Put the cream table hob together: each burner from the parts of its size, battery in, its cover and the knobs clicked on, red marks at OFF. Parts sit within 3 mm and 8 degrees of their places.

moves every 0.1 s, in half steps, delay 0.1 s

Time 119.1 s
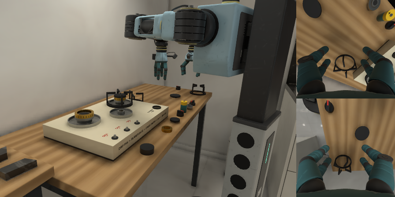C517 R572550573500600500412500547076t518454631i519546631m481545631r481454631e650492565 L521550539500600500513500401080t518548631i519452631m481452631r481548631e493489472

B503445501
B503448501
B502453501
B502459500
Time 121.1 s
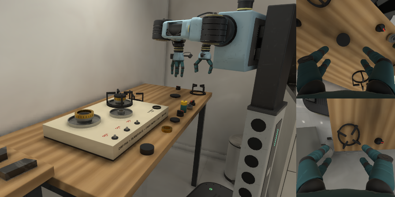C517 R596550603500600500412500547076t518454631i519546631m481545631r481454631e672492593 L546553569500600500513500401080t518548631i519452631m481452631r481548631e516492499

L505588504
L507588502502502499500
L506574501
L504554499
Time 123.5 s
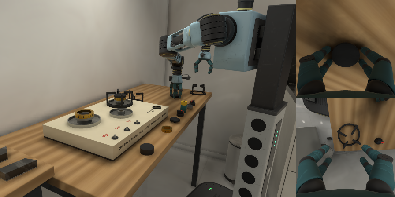C517 R596550603500600500412500547076t518454631i519546631m481545631r481454631e672492593 L546586572500600500513500401070t518543631i519457631m481457631r481543631e524508502

hold
Lt500493500i500511500m500511500r500489500
Lt500497500i500506499m500507499r500494499
Lt500489498i500518496m500519496r500482496
Lt500481496i500529492m500530492r500471492
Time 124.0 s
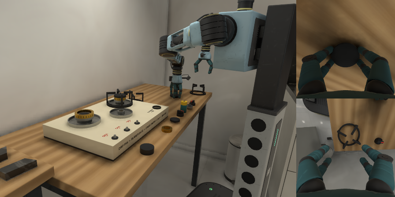C517 R596550603500600500412500547076t518454631i519546631m481545631r481454631e672492593 L546586572500600500513500401052t519534630i519465631m481465631r481535631e524508502

Lt500481495m500530492r500471492
hold
Lt500482496
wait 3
L498488494
L495470491
L486454475
L469446453500496500500
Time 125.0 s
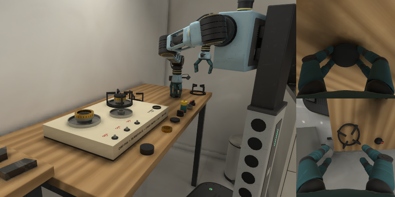C517 R596550603500600500412500547076t518454631i519546631m481545631r481454631e672492593 L546584571500600500513500401052t519533630i519465631m481465631r481534631e521506501

L452446428500494500500e420464443
L437450409500492500500e411460425
L429454398499492498500e414458415
L427458392497492500500
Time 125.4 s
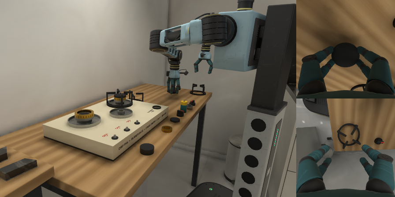C517 R596550603500600500412500547076t518454631i519546631m481545631r481454631e672492593 L537575559500600501516501401052t519533630i519465631m481465631r481534631e506499488

L427458392497492500500
L427458392497492500500
L427458392499490498500
L427458392499490498500
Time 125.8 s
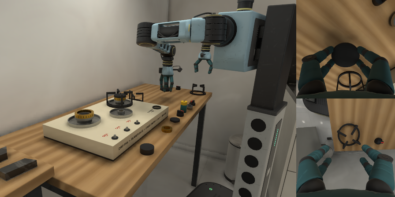C517 R596550603500600500412500547076t518454631i519546631m481545631r481454631e672492593 L525568541500600501521501402052t519533630i519465631m481465631r481534631e495494470

L427458392498492501500e468470380
L425460394498492501500e478474380
L427460392497492500500e490476376
L427460392497490500500e500482379
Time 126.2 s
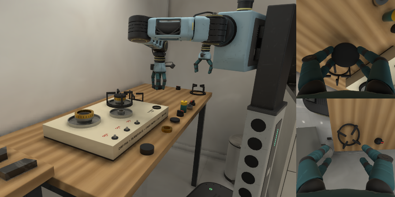C517 R596550603500600500412500547076t518454631i519546631m481545631r481454631e672492593 L512561523500600501526501403052t519533630i519465631m481465631r481534631e490490448

L427458392497490500500e509486377
L425458394498492501500e519488384
L425464394498492501500
L426472391498492501500
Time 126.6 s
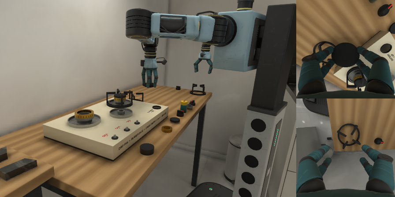C517 R596550603500600500412500547076t518454631i519546631m481545631r481454631e672492593 L499554505500600501531501405052t519533630i519465631m481465631r481534631e493488427

L424480389499490498500
L423488388497490500500
L421494389497490500500
L423498388498492501500i501528492m501529492r501472492
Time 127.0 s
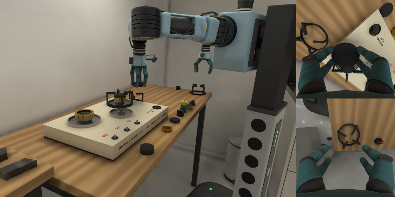C517 R596550602500600500412500547076t518454631i519546631m481545631r481454631e672492593 L486551487500600501536501407052t519533630i519465631m481465631r481534631e501490409

L424500389498492501500
L423500388498490501500
L423498388498490501500i501528492m501529492r501472492
L423498388498490501500i501528492m501529492r501472492
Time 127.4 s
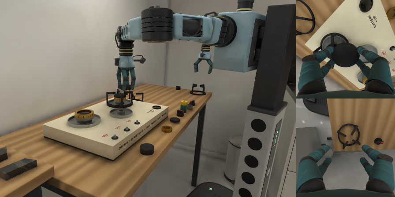C517 R596550602500600500412500547076t518454631i519546631m481545631r481454631e672492593 L472551468500600501541501409052t519533630i519465631m481465631r481534631e509491399

L423500388498492501500i501528492m501529492r501472492
L423502388498492501500i501528492m501529492r501472492
L423504388498492501500i501528492m501529492r501472492
L424504389498490501500i501528492m501529492r501472492
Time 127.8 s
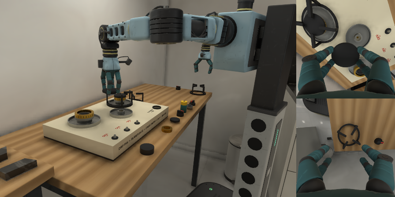C517 R596550602500600500412500547076t518454631i519546631m481545631r481454631e672492593 L459552449500600501545501411052t519533630i519465631m481465631r481534631e513492394

L424506389498490501500i501528492m501529492r501472492
L427508392498490501500i501528492m501529492r501472492
L438512407i502528492m502529492r502472492
L453520430498494501500i502528493m502529492r502472493
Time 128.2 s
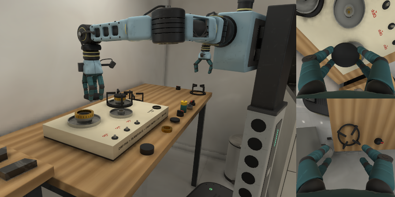C517 R596550602500600500412500547076t518454631i519546631m481545631r481454631e672492593 L446553430501600501550500414052t519533630i519465631m481465631r481534631e513491395

L471520456i502528493m502529492r502472493
L487512477i502528492m502529492r502472492
Li502528492m502529492r502472492
Li502528493m502529492r502472493
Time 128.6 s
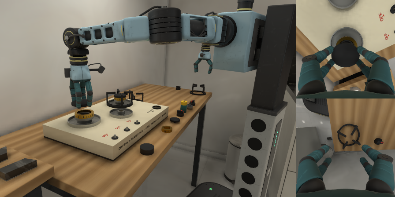C517 R596550602500600500412500547076t518454631i519546631m481545631r481454631e672492593 L440557423501600500552500414052t519533630i519465631m481465631r481534631e511492396

Li502528493m502529492r502472493
Li502528493m502529492r502472493
R503500500 Li502528492m502529492r502472492
Li502528493m502529492r502472493
Li502528493m502529492r502472493
L503496500t499483497i502528493m502529492r502472493
Li502528493m502529492r502472493
Li502528492m502529492r502472492
L504496502i502528492m502529492r502472492
L505496504i502528492m502529492r502472492
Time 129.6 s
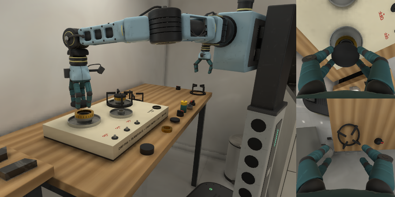C517 R596550602500600500412500547076t518454631i519546631m481545631r481454631e672492593 L440557423500600500552500415052t519534630i519465631m481465631r481534631e512492396

Li502528492m502529492r502472492
Li502528492m502529492r502472492
Li502528492m502529492r502472492
L503496500i502528493m502529492r502472493
Li502528493m502529492r502472493
Li502528492m502529492r502472492
L508506501i502528492m502529492r502472492
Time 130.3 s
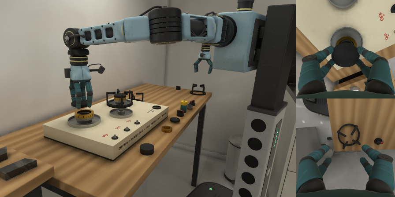C517 R596550602500600500412500547076t518454631i519546631m481545631r481454631e672492593 L441557423500600500552500415052t519534630i519465631m481465631r481534631e512492396

L514518502i502528492m502529492r502472492
L516528501i502528493m502529492r502472493
L511528501i502528493m502529492r502472493
L507526499i502528493m502529492r502472493
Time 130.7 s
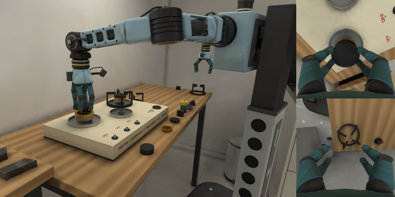C517 R596550602500600500412500547076t518454631i519546631m481545631r481454631e672492593 L442561423500600500552500415052t519534630i519465631m481465631r481534631e512492395

L503522500i502528492m502529492r502472492
L503512500i502528492m502529492r502472492
Li502528493m502529492r502472493
Li502528493m502529492r502472493
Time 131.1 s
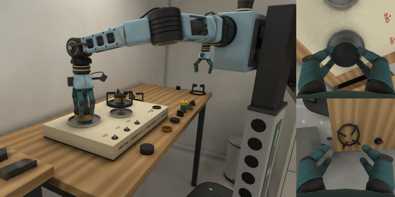C517 R596550602500600500412500547076t518454631i519546631m481545631r481454631e672492593 L442564424500600500552500415052t519534630i519465631m481465631r481534631e512492396

Li502528493m502529492r502472493
Li502528493m502529492r502472493
Li502528493m502529492r502472493
R501500494t500510500i500490500m500490500r500509500 L502498499t500489499i502517497m502518497r502483497
R491504479500498500500t500512500i500488500m500488500r500511500 Lt500498500i500503500m500503500r500497500
R480508458500494500500t500502500i500498500m500498500r500502500 Lt500502500i500498500m500498500r500502500
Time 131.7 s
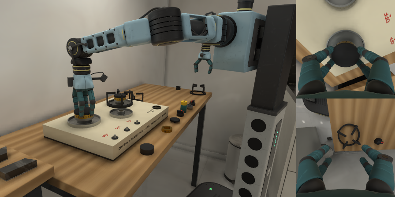C517 R595550602500600500412500547066t518459631i519542631m481541631r481458631e671493593 L442564423500600500552500415053t519534631i519465631m481465631r481535631e512492396

R465512431500490500500t500507500i500488499m500488499r500511499 L503496500t500503500i500496500m500496500r500503500
R455516409500488500500t500502500i500497500m500498500r500502500 L503488500t500508500i500493500m500493500r500507500
R448518396498486501500t500510499i500486498m500486498r500514498 L504472502t500513500i500488500m500488500r500512500
R447520389498486501500t500501500i500501500m500501500r500501500 L506458511500498500500t500509500i500492500m500492500r500509500
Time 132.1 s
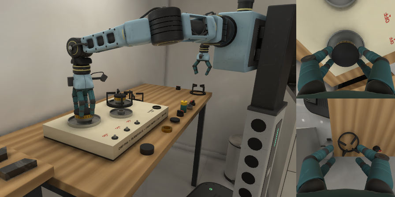C517 R589553590500600501409500542052t518466631i519533631m481533631r481466631e663495596 L443563423500600500552500415065t519540631i519459631m481459631r481540631e512492395

R449520388498484501500r500499500 L513450530500496500500
R450520387498484501500i500505501e403520519 L523452556500492500500
R452520386498484501500e397522514 L533464585500488500500
R453520384498486501500e389522507 L540474608500486500500
